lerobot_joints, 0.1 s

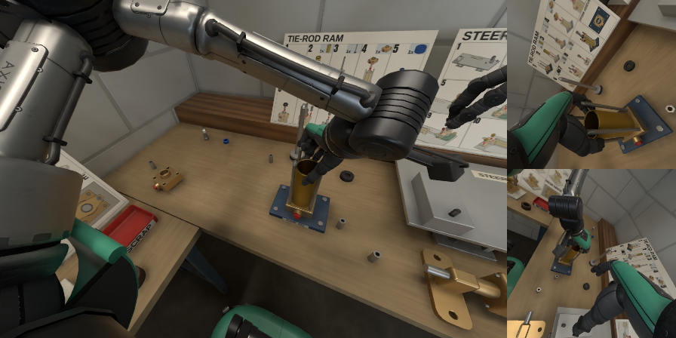R joints 100 63 -57 108 114 -87 -19, 442 -184 1121, 1 0 -100, 34 94 0, 96, tips 15 -12 123, 24 105 124, 6 106 125, -10 40 66, -22 39 60. L joints 133 20 -110 118 79 -93 90, 440 47 981, -2 37 -93, -100 -7 0, 55, tips 15 -13 125, 24 -83 125, 6 -82 125, -11 -43 56, -22 -42 51. Torso joints 206. Base. Head 24 36. Camera 154 36 1257, 63 33 -71, 40 -91 -7
{"right_j1.pos": 100.1, "right_j2.pos": 63.4, "right_j3.pos": -56.6, "right_j4.pos": 107.7, "right_j5.pos": 114.5, "right_j6.pos": -86.7, "right_j7.pos": -19.2, "right_grip.pos": 100, "right_thumb_x.pos": 15.1, "right_thumb_y.pos": -12.3, "right_thumb_z.pos": 123.0, "right_index_x.pos": 23.8, "right_index_y.pos": 105.4, "right_index_z.pos": 124.3, "right_middle_x.pos": 6.2, "right_middle_y.pos": 106.3, "right_middle_z.pos": 125.3, "right_ring_x.pos": -9.6, "right_ring_y.pos": 40.1, "right_ring_z.pos": 66.3, "right_little_x.pos": -21.6, "right_little_y.pos": 38.9, "right_little_z.pos": 59.9, "left_j1.pos": 132.8, "left_j2.pos": 19.8, "left_j3.pos": -109.8, "left_j4.pos": 118.0, "left_j5.pos": 78.8, "left_j6.pos": -92.8, "left_j7.pos": 90.4, "left_grip.pos": 57, "left_thumb_x.pos": 15.1, "left_thumb_y.pos": -12.6, "left_thumb_z.pos": 124.8, "left_index_x.pos": 24.0, "left_index_y.pos": -82.9, "left_index_z.pos": 125.5, "left_middle_x.pos": 6.2, "left_middle_y.pos": -82.5, "left_middle_z.pos": 125.5, "left_ring_x.pos": -10.6, "left_ring_y.pos": -42.8, "left_ring_z.pos": 55.6, "left_little_x.pos": -22.0, "left_little_y.pos": -41.9, "left_little_z.pos": 50.8, "t1.pos": 206.2, "forward.pos": 0.0, "left.pos": 0.0, "turn_left.pos": 0.0, "pan.pos": 24.1, "tilt.pos": 36.1}

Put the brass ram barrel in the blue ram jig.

{"right_j1.pos": 100.1, "right_j2.pos": 63.4, "right_j3.pos": -56.6, "right_j4.pos": 107.7, "right_j5.pos": 114.5, "right_j6.pos": -86.7, "right_j7.pos": -19.2, "right_grip.pos": 100, "right_thumb_x.pos": 14.9, "right_thumb_y.pos": -12.0, "right_thumb_z.pos": 123.1, "right_index_x.pos": 23.8, "right_index_y.pos": 105.4, "right_index_z.pos": 124.3, "right_middle_x.pos": 5.4, "right_middle_y.pos": 106.3, "right_middle_z.pos": 125.3, "right_ring_x.pos": -9.6, "right_ring_y.pos": 40.1, "right_ring_z.pos": 67.0, "right_little_x.pos": -21.2, "right_little_y.pos": 38.9, "right_little_z.pos": 60.2, "left_j1.pos": 132.7, "left_j2.pos": 19.8, "left_j3.pos": -109.8, "left_j4.pos": 118.0, "left_j5.pos": 78.8, "left_j6.pos": -92.8, "left_j7.pos": 90.3, "left_grip.pos": 69, "left_thumb_x.pos": 15.1, "left_thumb_y.pos": -5.7, "left_thumb_z.pos": 123.8, "left_index_x.pos": 24.0, "left_index_y.pos": -88.9, "left_index_z.pos": 125.5, "left_middle_x.pos": 6.2, "left_middle_y.pos": -88.5, "left_middle_z.pos": 125.5, "left_ring_x.pos": -10.6, "left_ring_y.pos": -41.8, "left_ring_z.pos": 57.1, "left_little_x.pos": -21.3, "left_little_y.pos": -41.0, "left_little_z.pos": 51.6, "t1.pos": 206.2, "forward.pos": -0.1, "left.pos": 0.0, "turn_left.pos": 0.0, "pan.pos": 24.1, "tilt.pos": 36.0}
